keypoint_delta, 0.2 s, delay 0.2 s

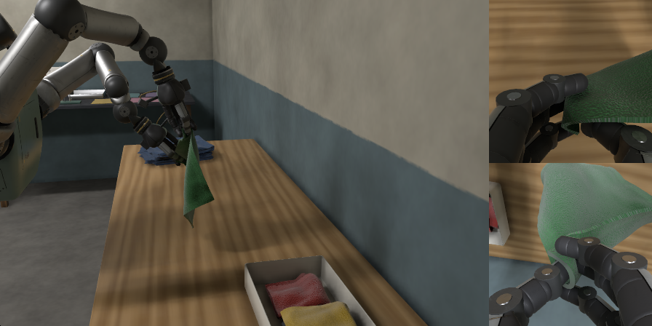R -168 287 1281, 34 94 5, -40 9 91, 0, tips 0 -6 145, 23 -3 144, 0 11 149, -23 -6 143. L -214 424 1460, 74 68 4, 4 1 -100, 0, tips 0 8 145, 23 5 143, 0 -9 149, -23 1 145. Base. Camera 674, 0 29 96, 100 0 0

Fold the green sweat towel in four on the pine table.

R487520473490504502496502495t500516491i500500500m500484494r500499500 L489473501486512491488512491t500484492i500500500m500515494r500504498 B500500500
